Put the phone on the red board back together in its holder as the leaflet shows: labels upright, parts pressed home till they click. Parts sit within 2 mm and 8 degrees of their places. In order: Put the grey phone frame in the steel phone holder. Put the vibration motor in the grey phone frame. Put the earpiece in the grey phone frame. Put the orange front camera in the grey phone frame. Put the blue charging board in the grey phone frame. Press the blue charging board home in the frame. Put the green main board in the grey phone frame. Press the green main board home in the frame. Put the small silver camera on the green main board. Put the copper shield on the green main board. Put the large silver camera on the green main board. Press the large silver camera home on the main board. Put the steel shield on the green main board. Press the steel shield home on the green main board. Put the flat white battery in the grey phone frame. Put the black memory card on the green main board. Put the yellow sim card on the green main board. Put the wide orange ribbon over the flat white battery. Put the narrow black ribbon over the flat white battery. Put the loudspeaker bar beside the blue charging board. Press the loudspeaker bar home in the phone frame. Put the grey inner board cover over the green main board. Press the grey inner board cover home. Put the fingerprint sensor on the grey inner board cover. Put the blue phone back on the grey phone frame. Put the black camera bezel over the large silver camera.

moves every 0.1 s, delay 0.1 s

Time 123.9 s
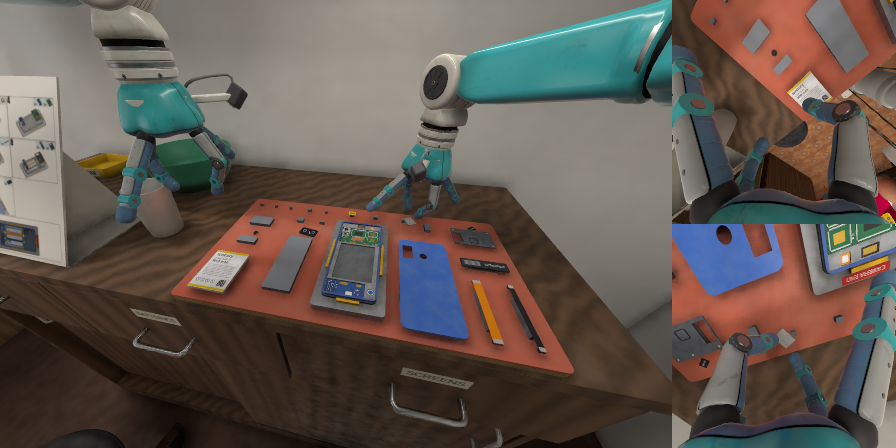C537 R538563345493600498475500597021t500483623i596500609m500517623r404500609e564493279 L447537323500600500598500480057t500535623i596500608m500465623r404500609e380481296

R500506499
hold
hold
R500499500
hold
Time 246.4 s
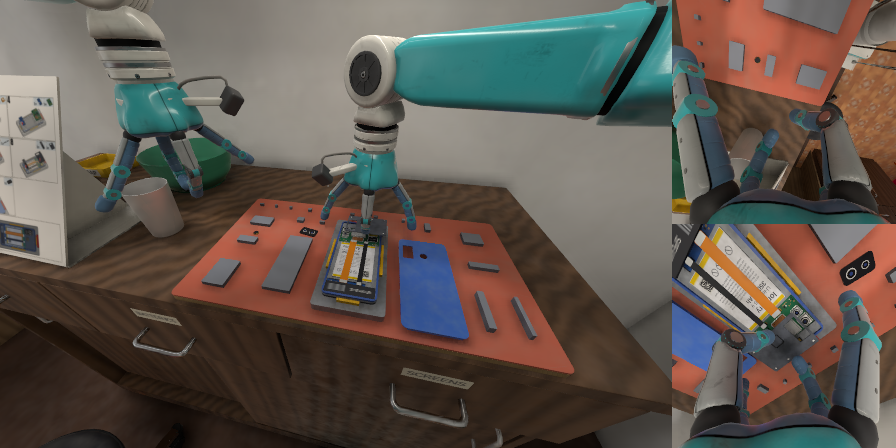C537 R512558330500600500520500598032t500477622i576500622m500522622r425500622e562497277 L446537323500600500575500434022t500517623i596500609m500482623r408500612e380477296

hold
hold
hold
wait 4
R500500500499500500500
R500501500
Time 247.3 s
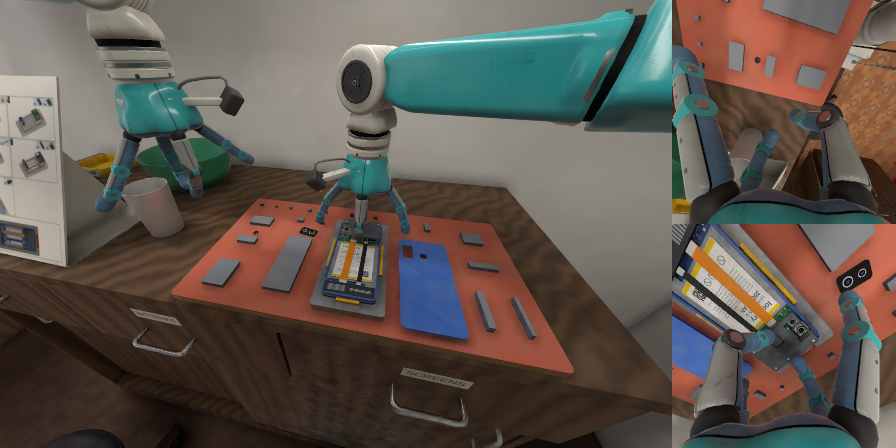C537 R510560330500600500520500598032t500477622i576500622m500522622r424500622e559498277 L446537323500600500575500434022t500517623i596500609m500482623r408500612e379477296

R499501500499500500500
R499501499
R499501499
R500500499
hold
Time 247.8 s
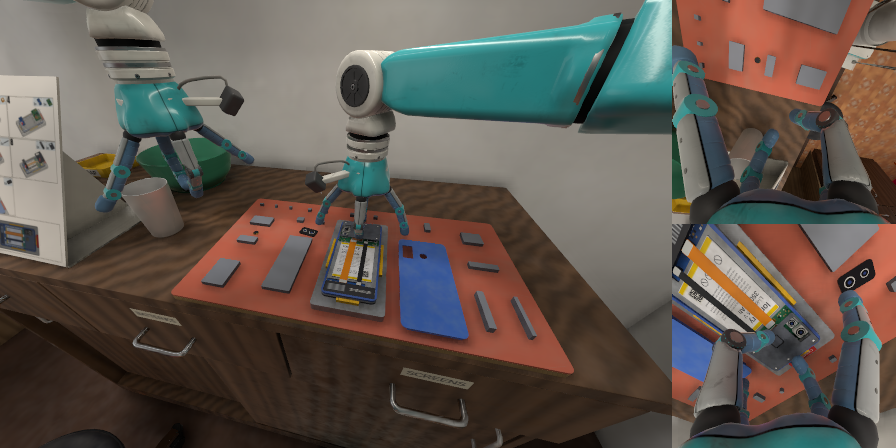C537 R510561330500600498520502598032t500477622i576500622m500522622r424500622e557498277 L446537323500600500575500434022t500517623i596500609m500482623r408500612e379477296

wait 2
Rt500510495i502500499m500486493r498500499
Rt500504498i510500495m500493497r491500495
Rt500498500i516500490m500502500r487500493
Rt500496501i515500490m500505501r484500490
Rt500495501i511500492m500506501r487500491
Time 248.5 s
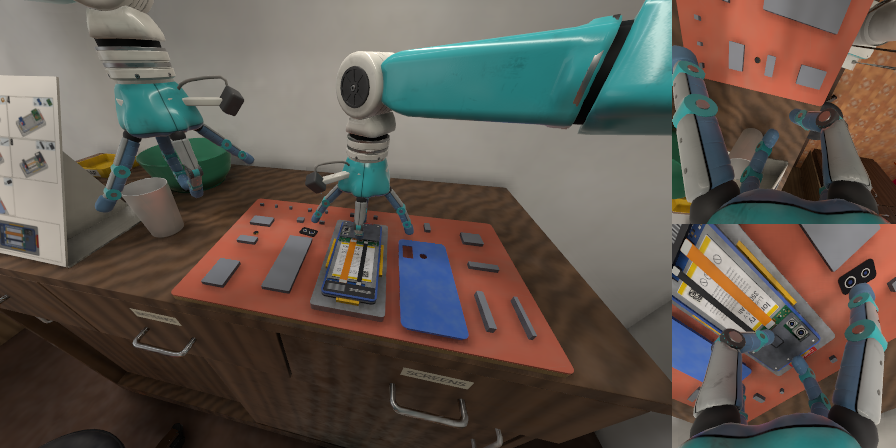C537 R510561330500600498520501598032t500477622i584500618m500522622r417500618e557498277 L446537323500600500575500434022t500517623i596500609m500482623r408500612e379477296

Ri507500495r491500493
Rt500499500i504500496
R500498499
R500496499
R500494499i503500497
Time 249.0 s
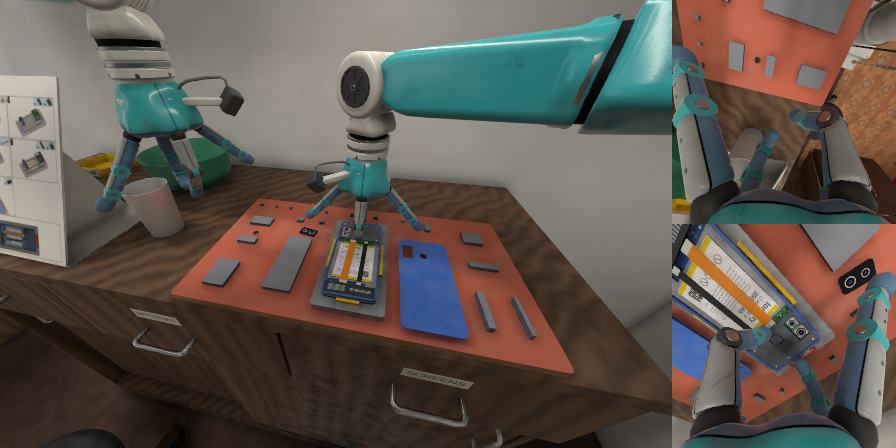C537 R510561330500600498520501598042t500473623i594500611m500528623r404500609e557498277 L446537323500600500575500434022t500517623i596500609m500482623r408500612e379477296

R500493499i503500497
R500492499e501495503
R499493499i503500497e501494502
hold
R500498499
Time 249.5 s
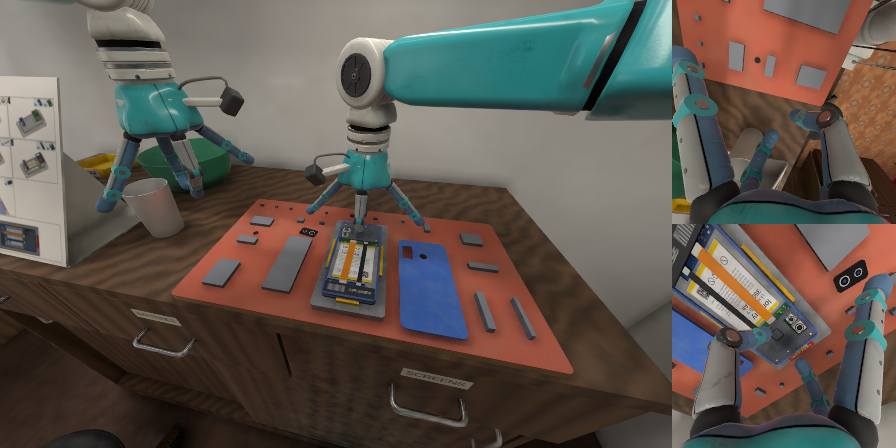C537 R510558330500600499520501598042t500473623i593500611m500528623r404500608e558496278 L446537323500600500575500434022t500517623i596500609m500482623r408500612e379477296

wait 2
R500499499
hold
Rt500505500i503500497m500496500
R500500499
Rt500505500m500496500
R500500500t500505500m500496500
R500501500t500504500m500496500
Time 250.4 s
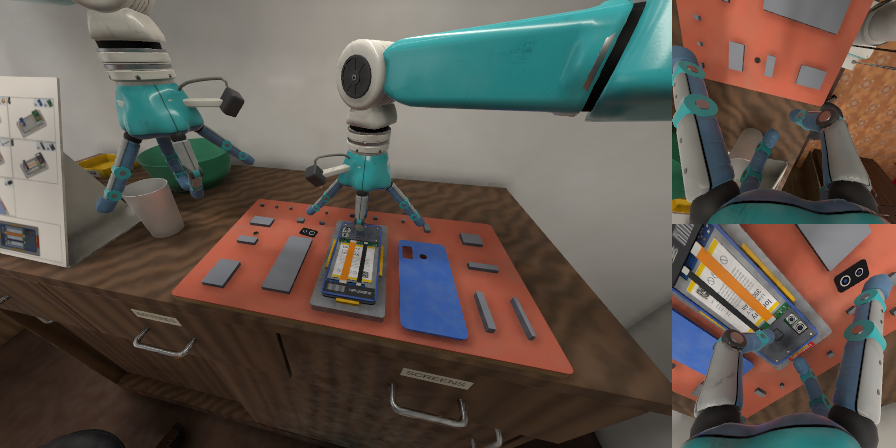C537 R510559330500600498520502598034t500477623i593500612m500524623r404500608e558496278 L446537323500600500575500434022t500517623i596500609m500482623r408500612e379478296

R500501499501500500500t500505500m500496500
R500500499t500505500m500496500
R500500500t500505500m500496500
R500500500t500505500m500496500
Rt500505500m500495500
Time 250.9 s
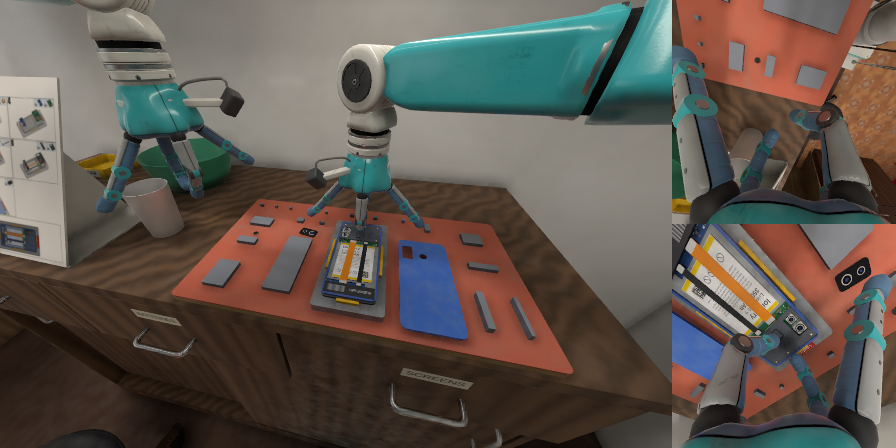C537 R511560330500600499520501598022t500484623i593500612m500520623r404500608e558496277 L446537323500600500575500434022t500517623i596500609m500482623r408500612e379477296

R500500499t500505500m500495500
Rm500495500
R500500499501500499500m500495500
R500500499m500495500
R500502499500500500500t500505497i503500497m500493496r501500501
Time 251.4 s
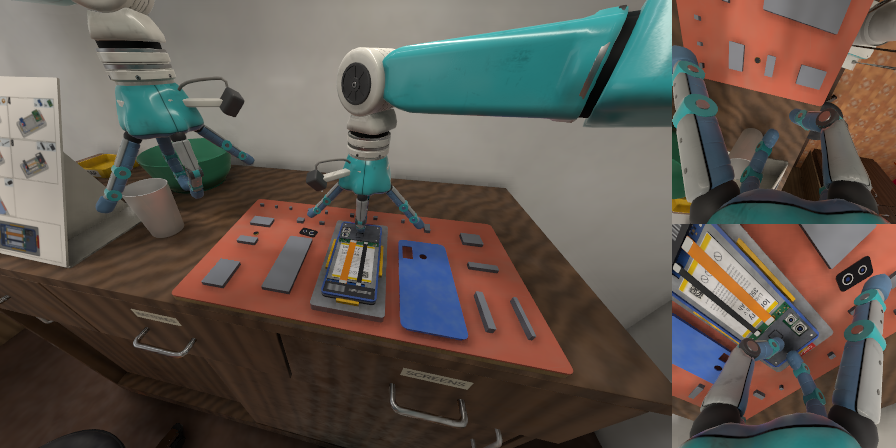C537 R511560331501600500520500598008t500491623i593500612m500512623r404500608e558497277 L446537323500600500575500434022t500517623i596500609m500482623r408500612e379477296

R500504499t500501500i504500497m500498500r500500499
R500507499t500505498i503500498m500492496r501500501
R500509499t500509494i500500499m500485491r504500503
R500511499t500510494i496500504m500485490r505500504
Rt500505497i495500504m500490494r505500504
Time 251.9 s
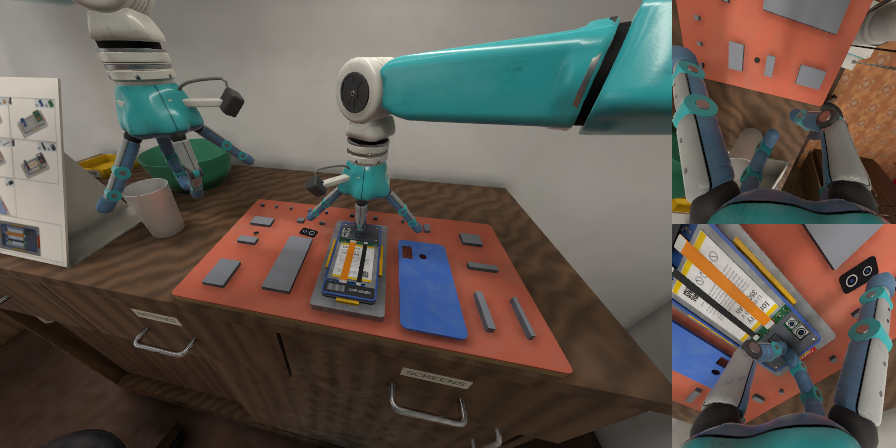C537 R510562331501600500520500598000t500496620i594500611m500505620r405500609e557498277 L446537323500600500575500434022t500517623i596500609m500482623r408500612e379478296

Rt500508495i495500504m500486491r505500504
Rt500511493i494500504m500482488r505500504
Rt500512493i494500504m500481487r506500504
Rt500513492i494500504m500480486r506500504
Ri494500503r506500504
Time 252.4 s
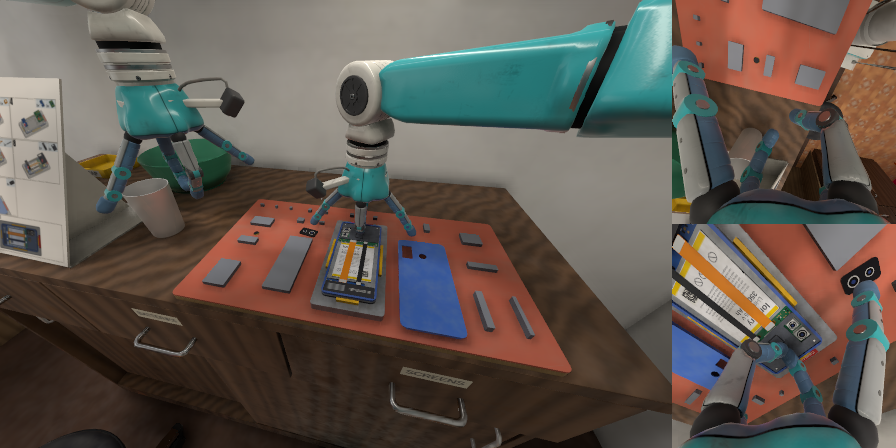C537 R510563331501600500520500598000t500497619i586500617m500504620r413500616e556498277 L446537323500600500575500434022t500517623i596500609m500482623r408500612e379478296

Ri495500503r506500503
Rt500512492i496500502m500481486r505500503
R501505501t500510494i499500500m500483489r501500501
R501499501t500503499i507500496m500492496r493500496
R501492501t500494503i515500490m500504502r489500493
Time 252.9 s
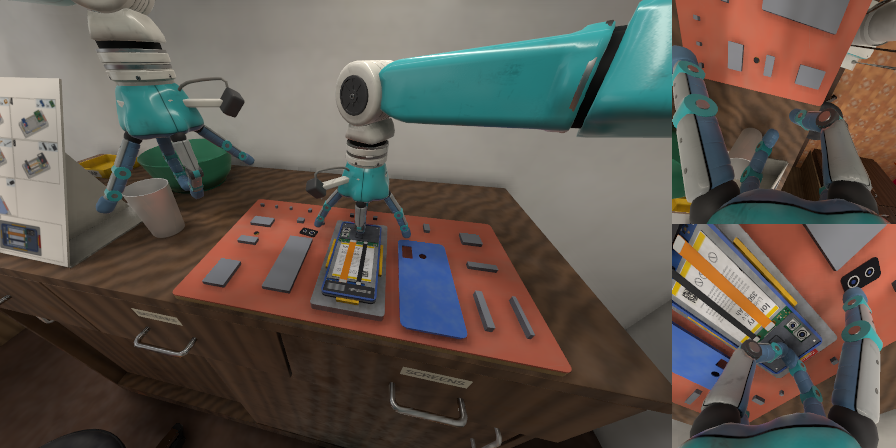C537 R510563331501600500520500598000t500497619i579500620m500504620r420500620e557498277 L446537324500600500575500434022t500517623i596500609m500482623r408500612e379478296

R501486500t500491503i515500489m500508503
R500482499r492500494
R499483498i506500495r495500496
R500488499i503500498r496500497
Rr496500497
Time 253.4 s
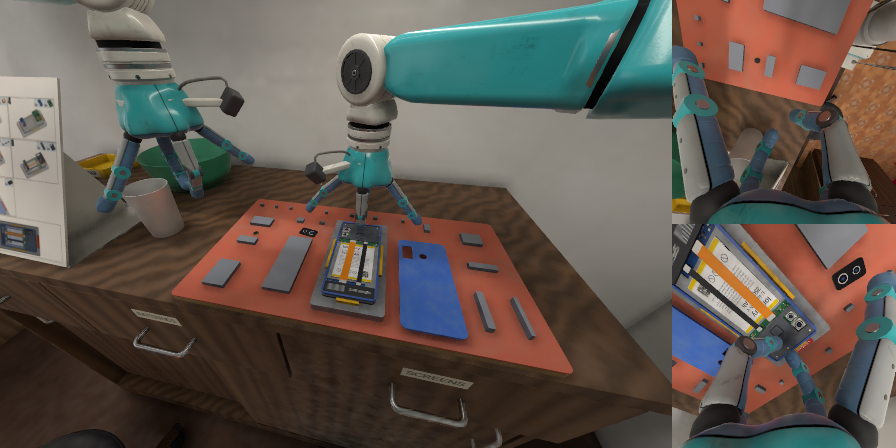C537 R510557330501600500520500598010t500488623i595500609m500511623r408500612e559495278 L446537323500600500575500434022t500517623i596500609m500482623r408500612e379477296

hold
R500498499
hold
hold
hold
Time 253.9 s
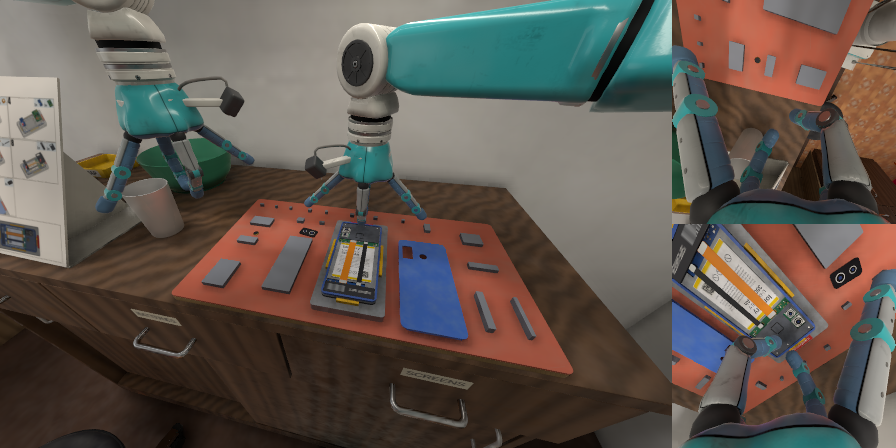C537 R511555331501600500520500598012t500487623i596500608m500512623r404500609e559495278 L446537323500600500575500434022t500517623i596500609m500482623r408500612e379477296

Lt500503501m500497501
Lt500516505m500484504
Lt500536505m500465504
Lt500546500m500453500
Lt500537496m500460496
Lt500522495
Lm500489496
